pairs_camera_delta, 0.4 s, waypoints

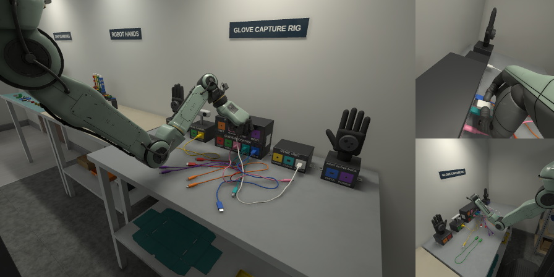R 146 -19 932, 19 75 63, 76 30 -58, 3, tips 20 40 128, 24 70 132, 8 54 75, -13 52 67. Base. Camera 467, 1 -92 -40

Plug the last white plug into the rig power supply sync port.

position x=+0 y=-1 z=+4 rotation rx=+1.4 ry=-1.4 rz=+1.0 grip=-3 thumb thumb_x=+6 thumb_y=+24 thumb_z=-14 index index_x=+6 index_y=-25 index_z=-18 middle middle_x=+0 middle_y=+0 middle_z=+0 ring ring_x=+0 ring_y=+0 ring_z=+0 | base forward=+0 left=+0 turn_left=+0.0
